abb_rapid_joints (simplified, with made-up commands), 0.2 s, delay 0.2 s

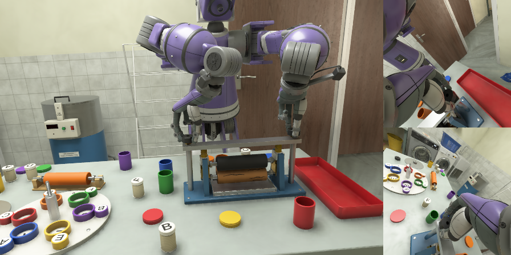R joints 121 11 -119 60 106 -108 172, 534 -151 976, 0 0 -100, -63 -78 0, 28, tips 15 25 125, 24 68 126, 7 68 126, -10 40 66. L joints 113 10 -105 41 112 -115 -163, 534 142 976, 1 0 -100, 97 -24 1, 28, tips 15 -25 125, 24 -68 126, 6 -67 125, -10 -40 66. Torso joints 456. Base. Camera 1190 -167 1190, -96 4 -28, 6 100 -5
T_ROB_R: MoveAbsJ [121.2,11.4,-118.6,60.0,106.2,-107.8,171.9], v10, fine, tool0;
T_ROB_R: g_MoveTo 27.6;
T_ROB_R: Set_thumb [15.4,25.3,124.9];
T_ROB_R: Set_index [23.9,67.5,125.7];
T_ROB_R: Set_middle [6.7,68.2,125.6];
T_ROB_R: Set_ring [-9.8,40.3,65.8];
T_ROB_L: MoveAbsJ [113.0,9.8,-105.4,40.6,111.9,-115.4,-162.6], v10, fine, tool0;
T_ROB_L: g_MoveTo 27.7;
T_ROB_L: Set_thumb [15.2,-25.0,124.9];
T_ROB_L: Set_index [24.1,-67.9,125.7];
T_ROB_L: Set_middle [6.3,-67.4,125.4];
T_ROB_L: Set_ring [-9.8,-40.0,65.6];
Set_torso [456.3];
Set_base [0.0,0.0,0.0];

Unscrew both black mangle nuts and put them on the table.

T_ROB_R: MoveAbsJ [126.5,15.0,-121.7,77.0,95.8,-100.3,157.4], v400, fine, tool0;
T_ROB_R: g_MoveTo 10.1;
T_ROB_R: Set_thumb [16.4,45.2,119.1];
T_ROB_R: Set_index [22.4,58.4,123.0];
T_ROB_R: Set_middle [5.9,57.9,122.0];
T_ROB_R: Set_ring [-9.8,40.3,60.7];
T_ROB_L: MoveAbsJ [111.7,14.7,-100.6,40.0,120.5,-110.7,-139.1], v100, fine, tool0;
T_ROB_L: g_MoveTo 9.7;
T_ROB_L: Set_thumb [16.8,-45.6,118.3];
T_ROB_L: Set_index [22.8,-58.7,122.3];
T_ROB_L: Set_middle [5.4,-58.1,121.8];
T_ROB_L: Set_ring [-9.8,-40.4,60.5];
Set_torso [455.2];
Set_base [-0.1,-0.1,0.0];
